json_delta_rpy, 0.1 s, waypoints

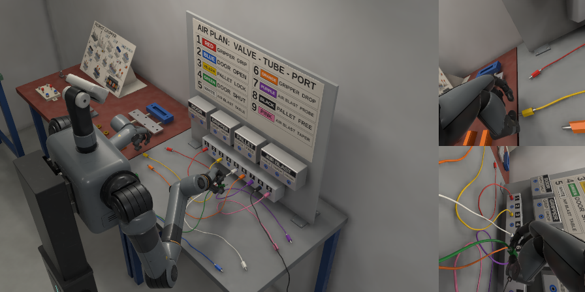R 536 -60 120, 62 -28 -73, 54 83 15, 1, tips 16 33 107, 25 57 109, 6 45 63, -14 43 56. L 449 436 48, 1 -1 -100, -89 -46 0, 9, tips 17 -28 107, 26 -64 109, 6 -44 75, -13 -40 67. Base. Camera -334 -1164 1485, 47 61 -63, 79 -61 0

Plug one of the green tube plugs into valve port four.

{"right": {"position": {"x": 22.3, "y": 55.0, "z": 3.7}, "rotation": {"roll": 0.7, "pitch": 0.7, "yaw": 12.5}, "grip": 0.00, "thumb": {"thumb_x": 4.1, "thumb_y": 13.0, "thumb_z": -6.9}, "index": {"index_x": -1.0, "index_y": -12.0, "index_z": -7.0}, "middle": {"middle_x": 0.0, "middle_y": 0.0, "middle_z": -0.1}, "ring": {"ring_x": 0.0, "ring_y": 0.0, "ring_z": -0.1}}, "left": {"position": {"x": -0.9, "y": -0.2, "z": 0.3}, "grip": 0.10, "thumb": {"thumb_x": -0.3, "thumb_y": 0.4, "thumb_z": 0.3}, "index": {"index_x": 0.1, "index_y": 0.4, "index_z": -0.5}, "middle": {"middle_x": 0.0, "middle_y": -0.1, "middle_z": -0.5}, "ring": {"ring_x": -0.1, "ring_y": -0.1, "ring_z": -0.5}}, "base": {"forward": -0.3, "left": 0.0, "turn_left": 0.0}}
